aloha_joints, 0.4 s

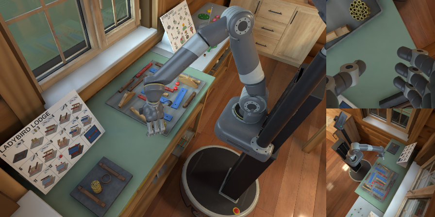R joints -9 24 35 114 -31 53 -106, 437 316 145, 2 5 -100, -83 56 1, 50, tips 0 -38 176, 30 36 178, 0 36 178, -30 36 178. Torso joints 729. Base. Camera 67 841 1025, 33 -57 -75, -84 -55 4
[-0.158, 0.413, 0.619, 1.988, -0.544, 0.920, -1.848, 0.33, 0.000, -0.038, 0.176, 0.030, 0.036, 0.178, 0.000, 0.036, 0.178, -0.030, 0.036, 0.178, 0.729, 0.000, 0.000, 0.000]

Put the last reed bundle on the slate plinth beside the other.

[-0.011, 0.341, 0.600, 2.160, -0.502, 0.836, -1.943, 0.33, 0.000, -0.038, 0.176, 0.030, 0.036, 0.178, 0.000, 0.035, 0.178, -0.030, 0.036, 0.178, 0.729, 0.000, 0.000, 0.000]
